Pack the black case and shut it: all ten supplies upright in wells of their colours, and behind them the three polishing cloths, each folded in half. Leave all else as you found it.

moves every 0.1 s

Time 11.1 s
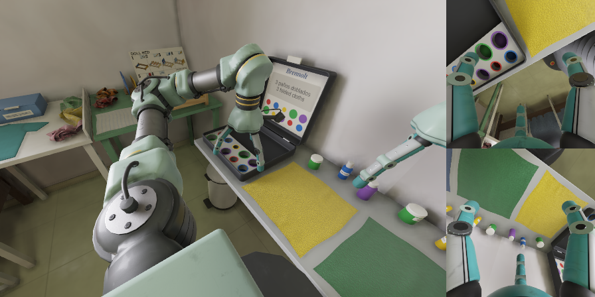C539 R581559301500600500448500585142t500418647i571541647m429541647e598510233 L515584352500600500553500415142t500582647i571459647m429459647e450549365 E559539

R500499498 L500498499
E492500
E473501
L500499498 E443502
E410503
E380504
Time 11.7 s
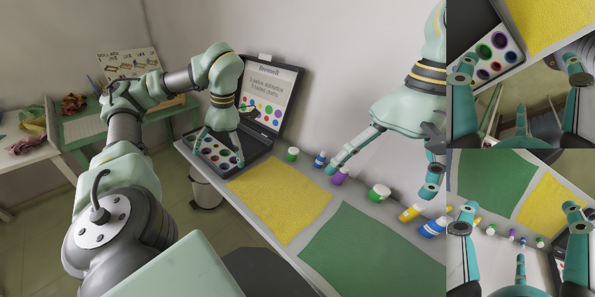C540 R570563305500600500438500579142t500418647i571541647m429541647e594514239 L499588348500600500562500422142t500582647i571459647m429459647e433553353 E549540

E356505
E341505
E335506
E339505
E353505
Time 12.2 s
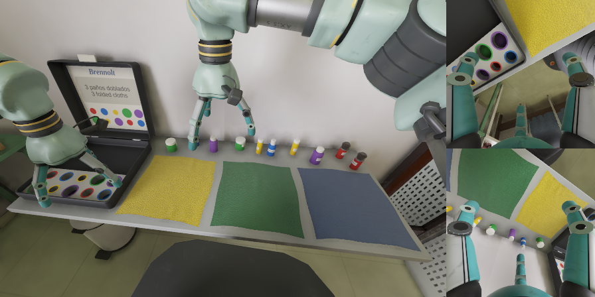C541 R498558335500600500401500514142t500418647i571541647m429541647e561509304 L417584317500600500599500486142t500582647i571459647m429459647e366548276 E504541

E375504
E405503
L501498499 E440502
hold
hold
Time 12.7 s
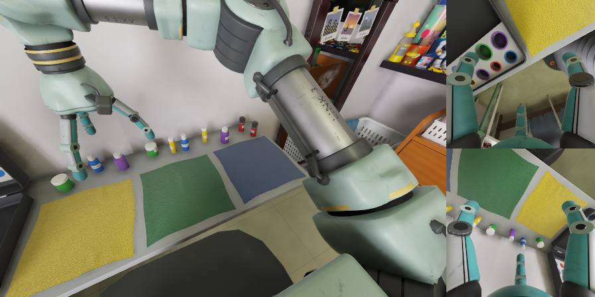C542 R442558316500600500408500460142t500418647i571541647m429541647e512509323 L382583258500600500592500540142t500582647i571459647m429459647e361548196 E476542

hold
hold
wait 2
Rt500502500i498499500m502499500 L501499501500499500500t500497500i498501500m502501500
R503499500t500511500i491495500m509495500 L501499502500497500500t500489500i490506500m510506500
R504499501500499500500t500512500i490494500m510494500 L501499505500493500500t500488500i490506500m510506500
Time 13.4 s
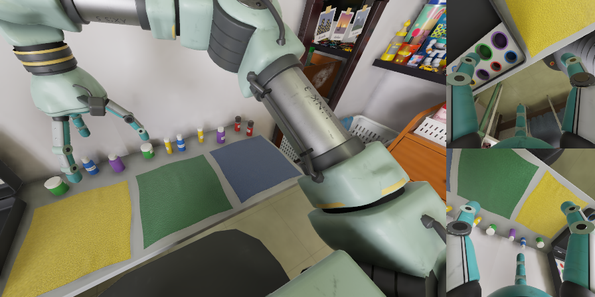C542 R440558315500600500409500458140t500422647i567539647m433539647e509509323 L382583255500600500590500543139t500577647i567461647m433461647e361548192 E475542

R506500503t500510499i491495499m509495499 L502498509500489500500t500490500i491505500m509505500
R507500505500498500500t500507499i491495499m509495499 L502498513500484501500t500493500i491505500m509505500
R509501506500498500500t500506500i490494500m510494500 L502499516500481501500t500495500i490506500m510506500
R511501508500497500500t500505500i489494500m511494500 L501499518500479500500t500495500i491505500m509505500
R513502509500497500500t500506500i489494500m511494500 L501499519500477500500t500494500i491505500m509505500
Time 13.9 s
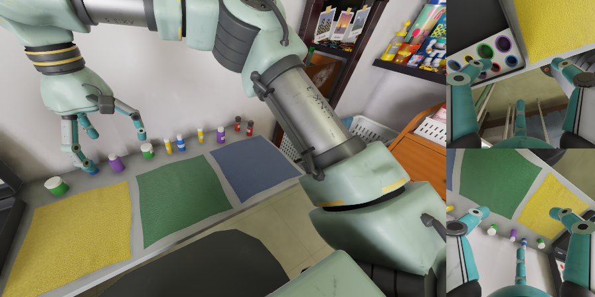C542 R442558317500600500410500456106t500436647i551530647m449530647e512510325 L382583260500600500580500560106t500564647i552470647m448470647e361548198 E475542

R514502510500496500500t500507500i490494500m510494500 L501499520500476500500t500493500i490506500m510506500
R516502512500496501500t500508500i490494500m510494500 L501499520500476500500t500492500i490506500m510506500
R518503514500495501500t500509500i490494500m510494500 L502499520500476500500t500492500i490506500m510506500
R519503515500495500500t500509500i490494500m510494500 L502498520501476500500t500492500i490506500m510506500
R520504516500494500500t500509500i490494500m510494500 L502499520500476501500t500492500i496502500m504502500
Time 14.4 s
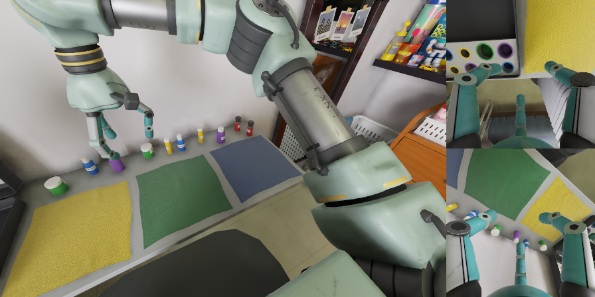C542 R448560322500600500413500451074t500449646i536521647m464521647e517512329 L382584268501600500557500582077t500552647i538478647m462478647e360548206 E475542

R521504517500494500500t500511500i490494500m510494500 L501499520500476501500t500491500i495503500m505503500
R522504517500494500500t500512500i496497500m504497500 L501499520500477501500t500489500
R522504518500494500500t500512500i496498500m504498500 L501499520501477500500t500497499i495503499m505503499
R522504517500494500500t500505500i499499500m501499500 L502499520501477500500t500488497i482510494m518510494
R522504517500494500500t500506498i488493496m512493496 L502499520500476500500t500497499i497502499m503502499
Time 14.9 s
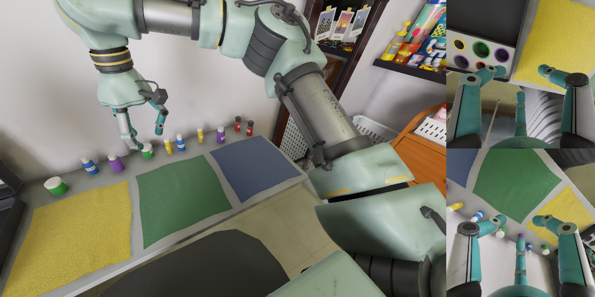C542 R455562329500600500417500444050t500465647i527516647m473516647e525515333 L382584276500600500528500596054t500540646i528484646m472484646e360549214 E475542

R522504517500494500500t500503500i499500500m501500500 L501499520500476500500t500487498i489506497m511506497e502498521
R522504518501494500500t500507499i493496498m507496498 L501498520500476500500t500501502i509495503m491495503
R522504518500495500500t500515496i485491493m515491493 L501498518500476501500t500502501
R521504517500494500500t500501500i501500500m499500500 L502498517500476501500
R521504517500494500500t500496502i509505503m491505503 L501499515500476501500e503496517
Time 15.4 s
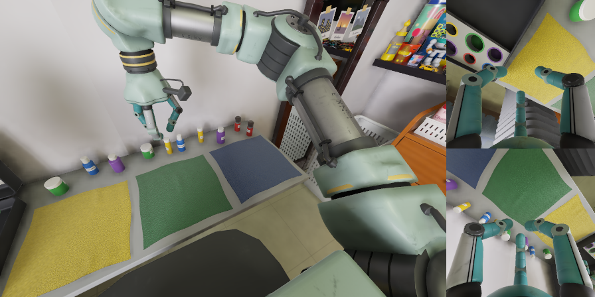C542 R463564336500600500422500437021t500477644i514508642m486508642e533519337 L382584283500600500496500600056t500536646i531482647m469482647e361549221 E475542

R521504517500494500500 L501499515501476500500
R522504517500494500500 L501499515501477500500
R522504517500494500500 L501500514500477500500
R522504517500494500500 L501500515500477500500e503498515
R522505518500495500500 L500500514500476500500
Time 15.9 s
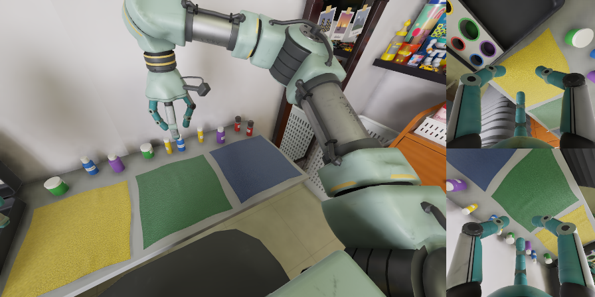C542 R471566342500600500427499431045t500470647i526515647m474515647e540523339 L381584289500600500465500594058t500537646i532482647m468482647e362548226 E475542

R522504518501494500500 L500500514500476500500
R522504517501494500500e515515506 L500500514500476501500
R521504517500494500500 L500501514500476501500e504497515
R521504517500494500500 L500501515500476500500
R522505518500495500500 L499502521501476500500
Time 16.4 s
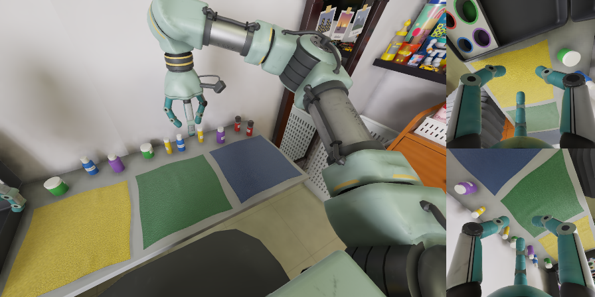C542 R479568349500600500433500426045t500469647i527515647m473515647e547527341 L381585295500600500437500577058t500537646i532482647m468482647e363547231 E475542

R522504517500494500500 L498503526501476500500
R521504517500494500500 L496506532500476501500
R521504517500494500500 L495507534500476500500e511499533
R520504516500495500500 L494509536500477500500
R518503514500495500500 L493510535500477500500
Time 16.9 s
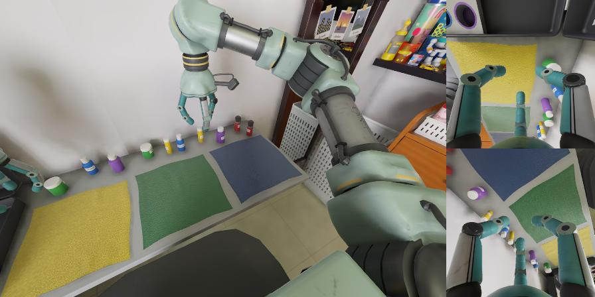C542 R487570356500600500439499421045t500469647i527515647m473515647e553531342 L379587307500600499415501553058t500537646i532482647m468482647e366547241 E475542

R516502512501496500500 L492511535501477501500
R515502511501496500500 L491512533501476501500
R513502509500497500500 L491512531501476501500
R511502508500497500500 L492511528500477500500
R509501507 L493510524500480500500e514503525
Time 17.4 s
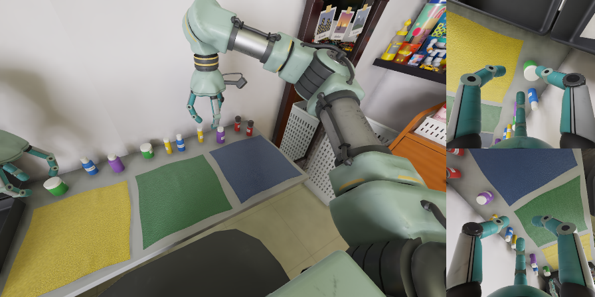C542 R492571361500600500443500418045t500469647i527515647m473515647e557533342 L375592320500600500403500524058t500537646i532482647m468482647e371550251 E475542

R507501505500498500500 L495508519500483500500e512501520
R506500503 L496505514501487501500
R504499501 L497503509501491501500
hold
hold
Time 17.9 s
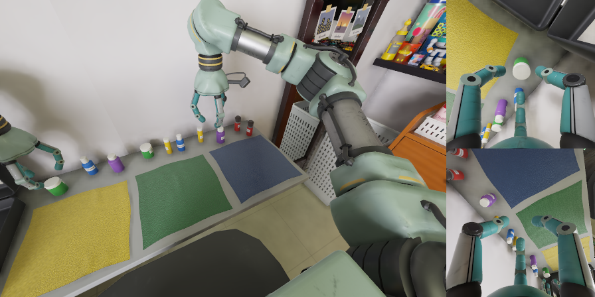C542 R494572362500600500445500417045t500469647i527515647m473515647e558534342 L373595326500600500400500506058t500537646i532482647m468482647e374550256 E475542

hold
hold
R501499499
hold
L502498498
R502498498 L502497498
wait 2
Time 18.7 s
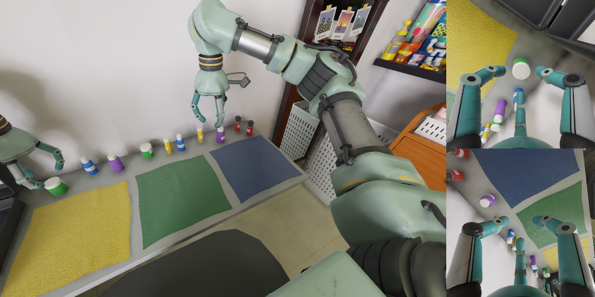C542 R494572362500600500445500417045t500469647i527515647m473515647e559534342 L374595326500600500400500506058t500537646i532482647m468482647e374550256 E475542

R501498499
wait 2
E507499
E529496
E562492
E596487
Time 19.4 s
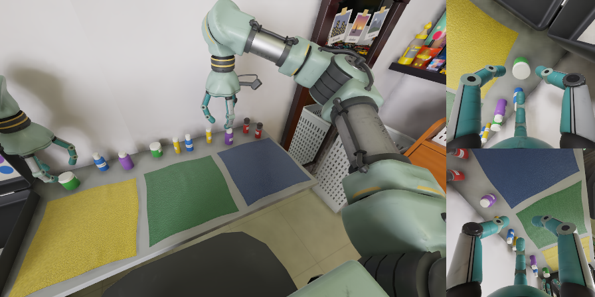C542 R506571364500600500440500420045t500469647i527515647m473515647e569534340 L383595335500600500401500512058t500537646i532482647m468482647e379550266 E480541

E621484
E629483
E619484
E592488
E556493
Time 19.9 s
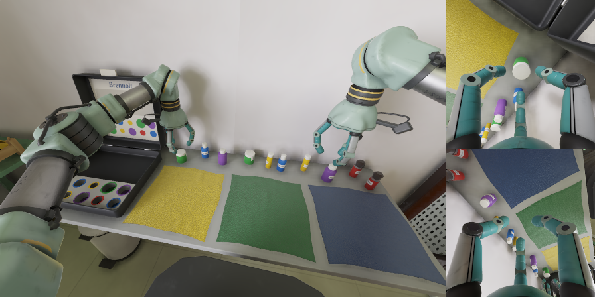C537 R577573340500600500406500466045t500469647i527515647m473515647e616536286 L458596383500600500424500564058t500537646i532482647m468482647e417552327 E515537

hold
hold
hold
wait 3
L500499499
L500501499
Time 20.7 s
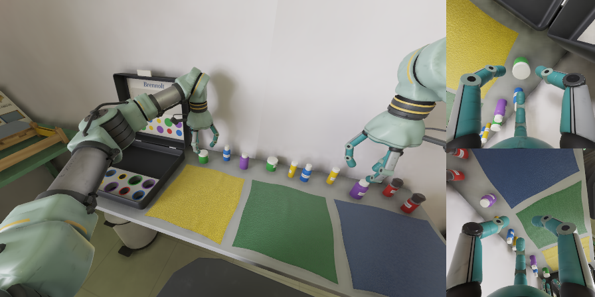C537 R591575329500600500402500480045t500469647i527515647m473515647e622537269 L480598389500600500434500575058t500537646i532482647m468482647e431553340 E520536

L500504499
L500507499
L500511499
L500513499
L500515499
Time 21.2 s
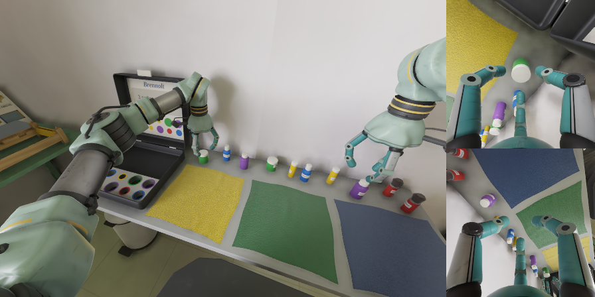C537 R591575329500600500402500480045t500469647i527515647m473515647e622537269 L480602389500600500434500575058t500537646i532482647m468482647e431555340 E520536

L500516499
L501514499
L501512499
L501509499
L500505499
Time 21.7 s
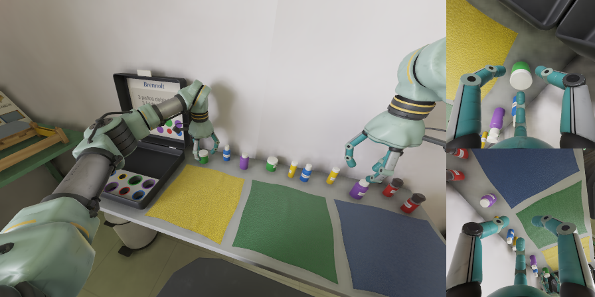C537 R591575329500600500402500480045t500469647i527515647m473515647e622537269 L480608390500600500434500575058t500537646i532482647m468482647e431559340 E520536

L500502499
hold
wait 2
Lt500496501i495503500m505503500
hold
Lt500495500i495503500m505503500
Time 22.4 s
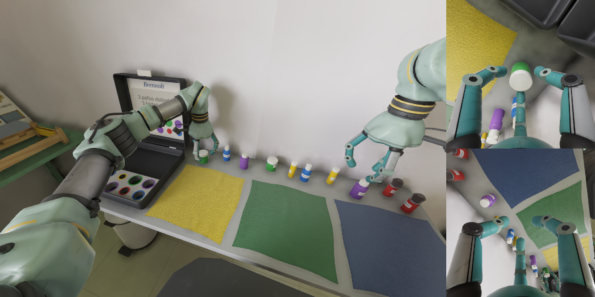C537 R591575329500600500402500480045t500469647i527515647m473515647e622537269 L480608390500600500434500575051t500534647i529483647m471483647e431560340 E520536

Lt500494500i495503500m505503500
Lt500494500i495503500m505503500
Lt500494500i495503500m505503500
Lt500494500i495503500m505503500
Lt500499500i495503500m505503500
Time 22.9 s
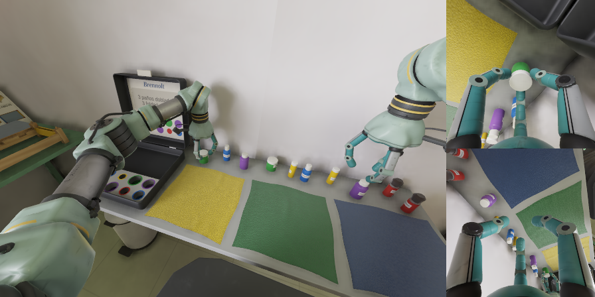C537 R591575329500600500402500480045t500469647i527515647m473515647e622537269 L480608390500600500434500575037t500527647i523487647m477487647e431560340 E520536

Lt500496498i496502498m504502498
Lt500492496i491505495m509505495
Lt500487495i486508493m514508493
Lm515509493
hold
Li486508494
Lm514508494
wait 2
L500495499
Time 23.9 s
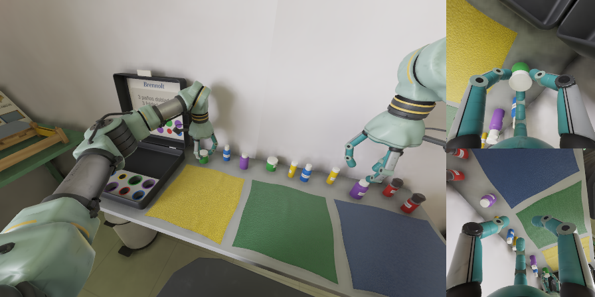C537 R591575329500600500402500480045t500469647i527515647m473515647e622537269 L480608390500600500434500575034t500525646i522487646m478487646e431560340 E520536

L500490499
L500480498
L499470498
L495459496
L489454492
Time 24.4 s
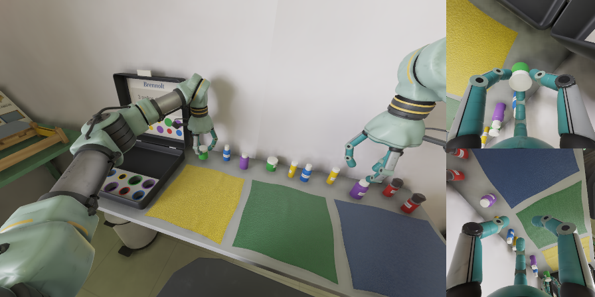C537 R591575329500600500402500480045t500469647i527515647m473515647e622537269 L480601389500600500434500575034t500525646i522487646m478487646e431555340 E520536

L478460485500505500500
L467471478499510500500
L457482472499515500500
L451489469499516499500
L448492467500516499500
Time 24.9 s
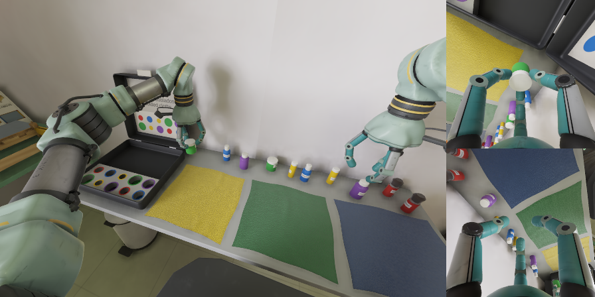C537 R591575329499600500402500480045t500469647i527515647m473515647e622537269 L468590382500600500444500583034t500525646i522487646m478487646e417548336 E520536

L447494467500515500500
L446494469500514500500
L445496471499514500500
L443496474499514500500
L442497477499513500500
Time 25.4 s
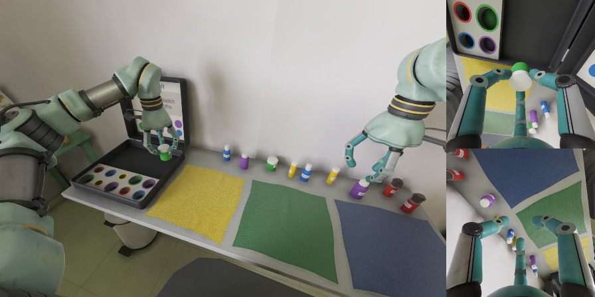C537 R591575329500600500402500480045t500469647i527515647m473515647e622537270 L447588371501600500461500592034t500525646i522487646m478487646e397548324 E520536

L441498479500513500500
L440499482500513500500
L440500484500513500500
L440500486500513501500
L439501487500512501500
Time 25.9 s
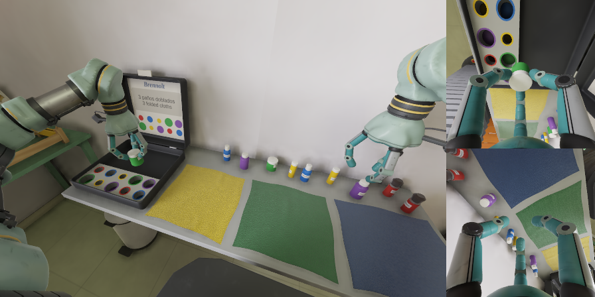C537 R591575330500600500402500480045t500469647i527515647m473515647e622537270 L423589364501600500478500598034t500525646i522487646m478487646e382549310 E520536

L439501488500511500500
L439501488500511500500
L439501488500511500500
L440501489500511501500
L441501489500511501500
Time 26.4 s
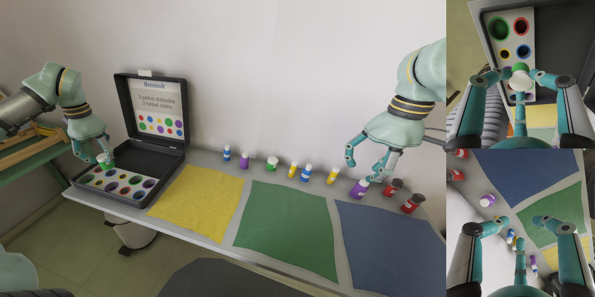C537 R591575330500600500402500480045t500469647i527515647m473515647e622537270 L400590361501600500493500600034t500525646i522487646m478487646e373551298 E520536

L444504489500511501500
L449509490500510500500
L461517492500507500500
L474523494
L487523496
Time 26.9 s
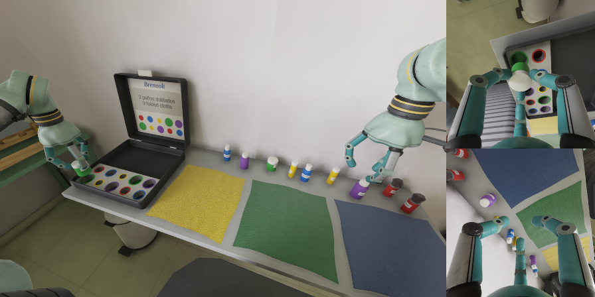C537 R591575330500600500402500480045t500469647i527515647m473515647e623537270 L381595358501600499505501600034t500525646i522487646m478487646e369555291 E520536

L495518498
L499510499
hold
hold
hold
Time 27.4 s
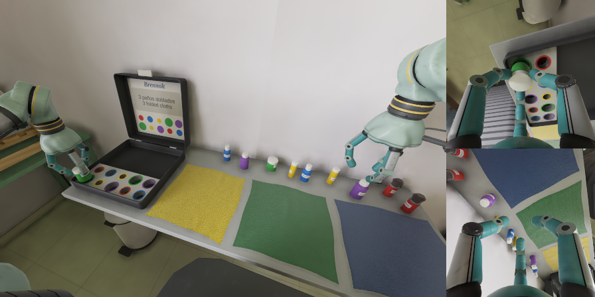C537 R591575330500600500402500480045t500469647i527515647m473515647e623537270 L380600357501600499505501600034t500525646i522487646m478487646e368556290 E520536

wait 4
L501497499
hold
hold
hold
L501498499
L501499499
L502501499501501501500
L502503500
L501505499
L501506499
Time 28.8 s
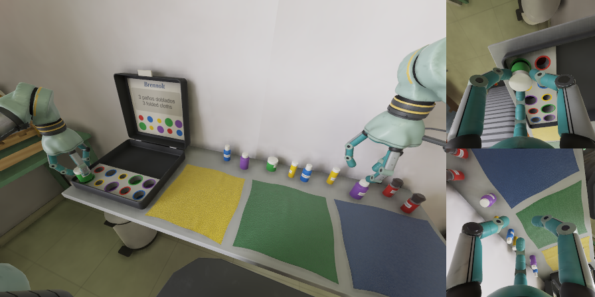C537 R591575330500600500402500480045t500469647i527515647m473515647e622537270 L380601358500600500506500600034t500525646i522487646m478487646e368556289 E520536

L501508499m514509494
L501508499
L501509499
L501509499
L501507498
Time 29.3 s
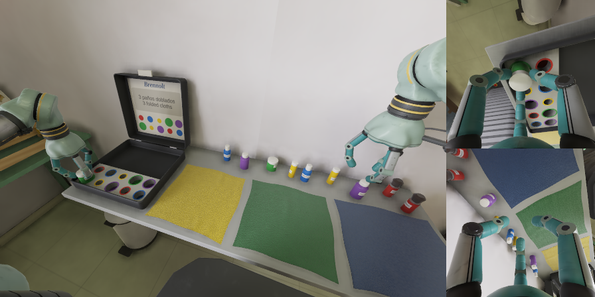C537 R591575330500600500402500480045t500469647i527515647m473515647e623537270 L380605358500600500506500600034t500525646i522488646m478488647e368556289 E520536

L500506498
L501504498
hold
L501500499
hold
hold
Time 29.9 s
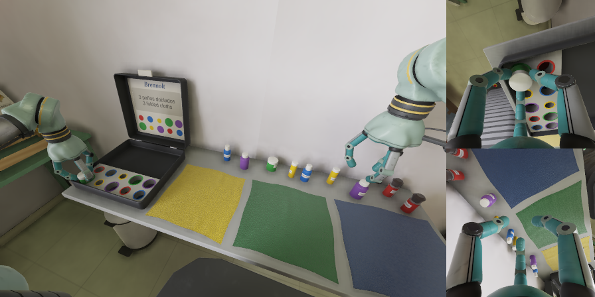C537 R591575330500600500402500480045t500469647i527515647m473515647e623537270 L380607358500600500506500600034t500525646i522488646m479488646e368557289 E520536

Lt500492497i489506495m510507495
Lt500497499i496502499m504502499
Lt500501500i501500500m499500500
Lt500502500i502499500m498499500
Lt500503500i502498500m497499500
Lt500504500i503498500m496498500
Lt500505500i504497500m495497500
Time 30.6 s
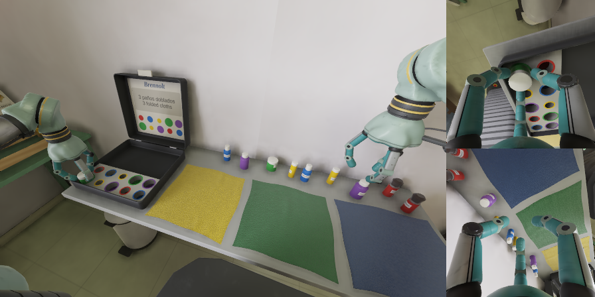C537 R591575330500600500402500480045t500469647i527515647m473515647e622537270 L380607358500600500506500600042t500529647i525486647m475486647e368557289 E520536

hold
hold
Li503498500
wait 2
L500495498t500503500i505497501m498499500
L500490498i505496501
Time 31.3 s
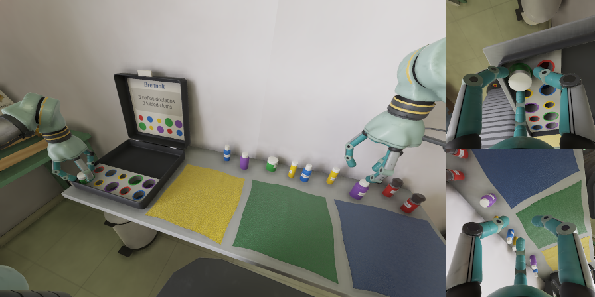C537 R591575330500600500402500480045t500469647i527515647m473515647e622537270 L380607358500600500506500600050t500534647i528484646m471484647e368557289 E520536

L500481498t500502500i505496501m498499500
L501471499i504497500
L508461499i499500500
L516456500i498501500
L528462501501497500500
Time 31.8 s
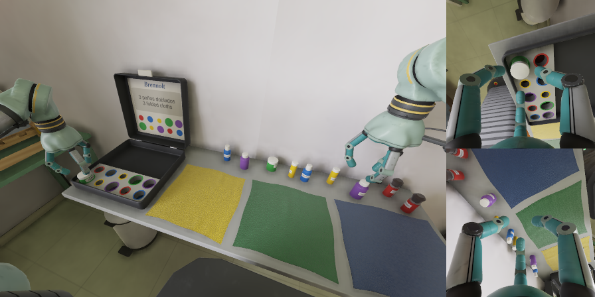C537 R591575330500600500402500480045t500469647i527515647m473515647e623537270 L382596358500600500506500600056t500536647i532481647m470483647e369555290 E520536

L539472501501494500500i499501500
L549484501501492499500
L556491501501491499500
L560496502501491498500
L561497502501492498500
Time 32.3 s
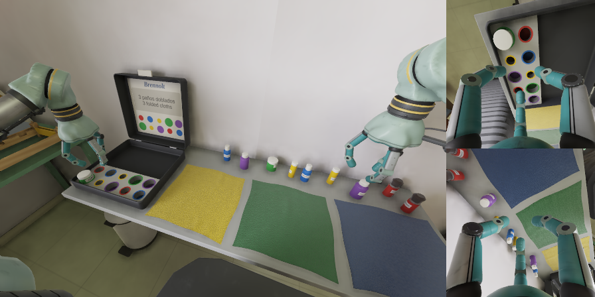C537 R591575330500600500402500480045t500469647i527515647m473515647e622537270 L399590359501600502496498600055t500536647i531482647m469482647e372553296 E520536

L562497502501492498500
L562497502502492499500e518491526
L562497501502491499500e520492528
L562497501502491498500
L562497501501491498500
